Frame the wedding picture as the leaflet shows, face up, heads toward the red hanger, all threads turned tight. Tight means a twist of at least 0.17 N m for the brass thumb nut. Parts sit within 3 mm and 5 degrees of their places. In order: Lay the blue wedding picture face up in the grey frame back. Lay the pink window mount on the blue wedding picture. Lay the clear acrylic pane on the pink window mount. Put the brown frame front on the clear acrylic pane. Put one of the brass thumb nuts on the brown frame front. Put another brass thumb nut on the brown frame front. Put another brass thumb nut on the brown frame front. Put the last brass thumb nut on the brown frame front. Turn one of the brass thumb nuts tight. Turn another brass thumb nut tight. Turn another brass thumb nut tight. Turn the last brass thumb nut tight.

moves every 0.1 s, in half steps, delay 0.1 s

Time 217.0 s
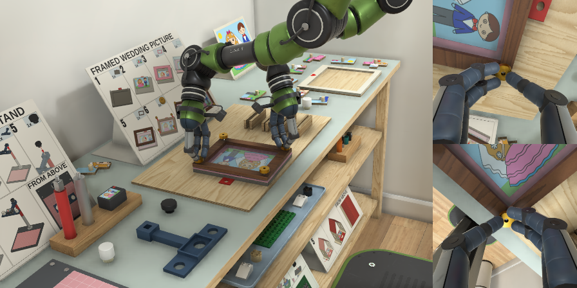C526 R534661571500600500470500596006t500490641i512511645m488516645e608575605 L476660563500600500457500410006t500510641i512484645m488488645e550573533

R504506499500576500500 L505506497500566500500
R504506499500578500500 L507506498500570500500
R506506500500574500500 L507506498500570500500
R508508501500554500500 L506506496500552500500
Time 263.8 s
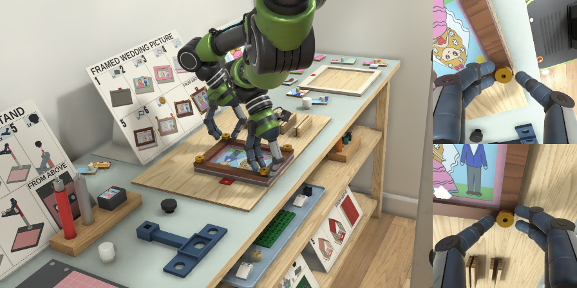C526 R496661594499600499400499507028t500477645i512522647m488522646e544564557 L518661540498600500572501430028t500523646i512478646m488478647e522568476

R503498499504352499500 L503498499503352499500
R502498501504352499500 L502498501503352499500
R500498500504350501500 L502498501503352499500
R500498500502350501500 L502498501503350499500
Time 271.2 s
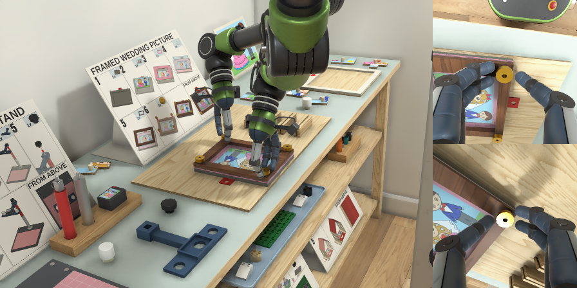C526 R495661593498600500472499596029t500476646i512523647m488522646e552566560 L517661540499600501460501409028t500523645i512478646m488478647e529568476

R505496497501352498500 L503498497499352497500
R505498497503350499500 L503496497499352497500
R503496499503350497500 L503498497499352496500
R502498501503350499500 L503498497501350496500
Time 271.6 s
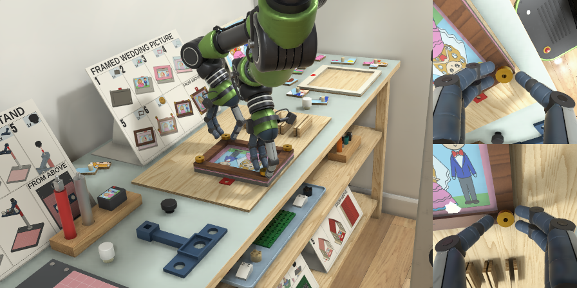C526 R496661593498600499405499533029t500476646i512523647m488522646e544563559 L518661540498600500551501414028t500523645i512478646m488478647e523567478

R500496500503350499500 L503498499501350496500
R502498501504350499500 L503498499501350498500
R502498501504350499500 L502498501501350498500
R502498501504350501500 L502498501503352499500
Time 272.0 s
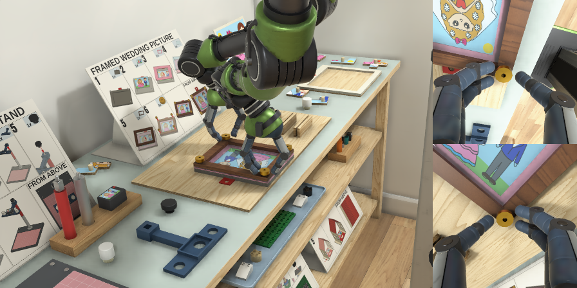C526 R495661594499600498413499450029t500476646i512523647m488522646e551568550 L518661540499600499598501482028t500523645i512478646m488478647e522572466

R502498501504350501500 L502498501503350499500
R500498500504350501500 L500498500503350499500
R501498498503350503500 L500498500504350499500
R498498499503352503500 L500500500504352501500
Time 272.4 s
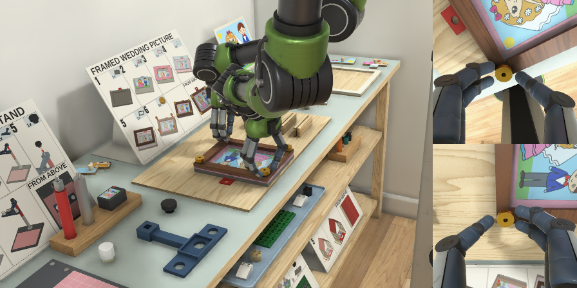C526 R495661594501600498480498402029t500476646i512523647m488522646e564574543 L518661540500600498578502562028t500523645i512478646m488478647e526575452

R500498500503366503500 L500500500504366501500
R497500501504382506500 L499500502504382501500
R497500501503396505500 L499502502506398502500
R497500501503428505500 L501500503506428502500
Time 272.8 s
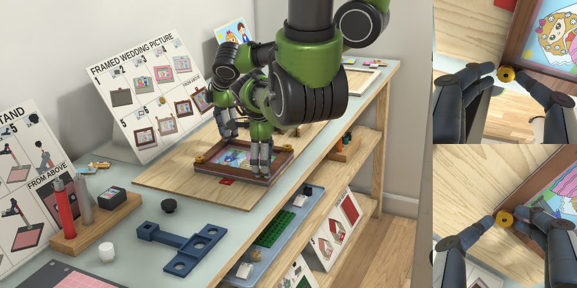C526 R495661593501600499543498410029t500476646i512523647m488522646e573576539 L517661540500600498525502597028t500523645i512478646m488478647e528576445

R499498502503460503500 L502500501504460501500
L502498501502484501500
hold
hold
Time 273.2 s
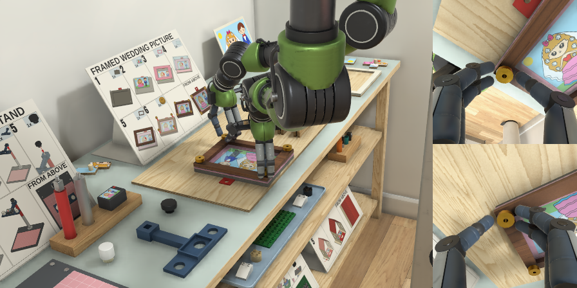C526 R495661594500600500564500423029t500476646i512523647m488522646e576576538 L518661540500600500500500600028t500523645i512478646m488478647e529577442

hold
R499498497t500506500i500494500m500496501 Lt500496500i500504500m500505500
R499498497499502502500 L502500501500502500500
R499498497499504502500t500506500m500496501 L502500501500506500500t500496500i500504500m500505500
R501498498500512500500t500502499i500499499m500498499 L500500500500512500500t500496500i500505500m500504500
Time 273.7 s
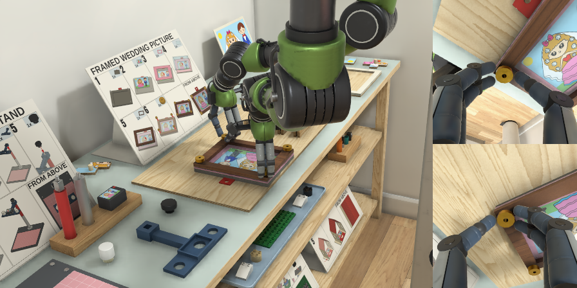C526 R495661594500600500564500423022t500480646i512519647m488520647e576576538 L518661540500600500500500600023t500521645i512480646m488481647e529577442

R501498498500528500500t500505498i500496498m500496498 L501500498500528500500t500499500i500501500m500502500
R501498498500550500500t500506497i500495498m500495498 L501498498500550500500t500496499i500504499m500504499
R501498498500576500500t500505498i500496499m500497499 L501498498500576500500t500492497i500506498m500506498
R503498499500598500500 L501498498500598500500t500490496i500507497m500507497
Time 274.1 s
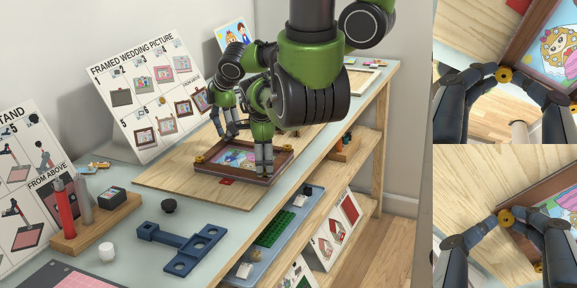C526 R495661594500600499549500413017t500482645i512517646m488516646e574576539 L518661541500600499519501598018t500518645i512483646m488484647e529576444

R503498499500618500500t500506498i500496499m500497499 L503498499502618501500t500489496i500508497m500507497
R503498499501632498500t500507498i500495499 L503498499503632499500i500507498
R503498499501642498500t500509498i500494499m500496499 L503498499503642499500t500490497m500507498
R503498499501646498500t500510497i500494498m500495499 L503498499501646498500
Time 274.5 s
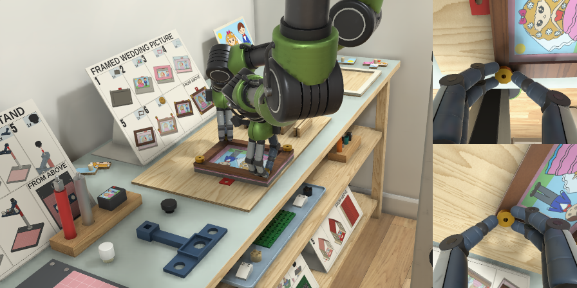C526 R495661594499600499484499401016t500482645i512516646m488515646e564574543 L518662540499600500576501566016t500517645i512483646m488485646e526575452

R501498498499648497500t500511496i500493497m500495498 L501498498501650498500t500491497
R501498496499650497500 L501498498499650497500
R501498496497650497500t500510496i500493498 L501498498498650499500
R501496496497650497500m500496499 L500498500498648499500
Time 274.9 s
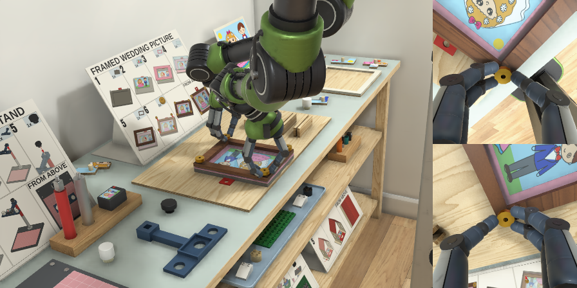C526 R495662594498600500416498446015t500483645i512516646m488515645e550568550 L518662540499600501599501487015t500516645i512483646m488484646e522571467

R499496496497648497500 L499498497497648501500
R500496494497648497500 L499498497497648501500
R500496494496648499500 L499498497497650501500
R499496496496650499500 L499498497497650501500
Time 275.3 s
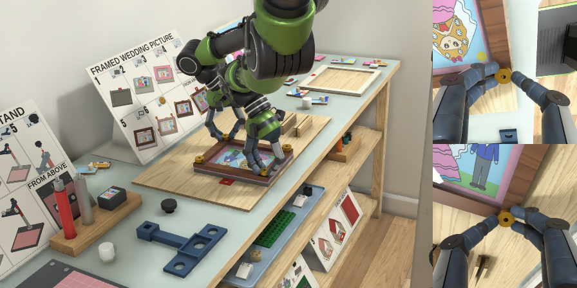C526 R495662594499600501401499517015t500483645i512516646m488515646e543563557 L518662540500600501564501424015t500517645i512483646m488485646e522568476

R499498496496650501500 L498498499499650502500
R499498496497650501500 L498498499499650502500
R499498497497650501500 L498498499499650504500
R499496497497650501500 L498498499501650504500
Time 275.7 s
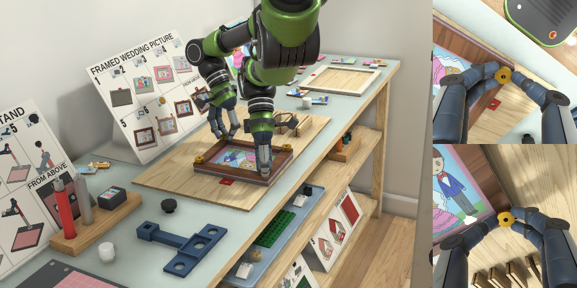C526 R495662593500600501457499590015t500483645i512516646m488515646e549564562 L517662540501600501475501403015t500517645i512484646m488485646e528567479

R498498499497650501500 L500498500501650504500
R498498499497650503500 L498500499501650504500
R498498499499650504500 L498500499501650503500
R498498499499650504500 L499500497501650503500
